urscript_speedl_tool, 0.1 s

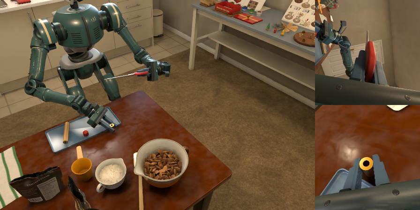R -237 887 873, 77 58 -25, -31 1 -95, 21. L -104 720 1118, -68 -28 -67, -5 -90 43, 10. Base. Camera 922, -1 65 76, 100 1 0

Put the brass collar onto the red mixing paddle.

speedl(in_tool([0.153, -0.004, -0.131, -0.06, -0.04, 0.49]), a=5) # right
rq_move(255) # right
speedl(in_tool([0.000, 0.000, 0.000, 0.00, 0.00, 0.00]), a=5) # left
rq_move(255) # left
set_base([0.000, 0.000, 0.00])
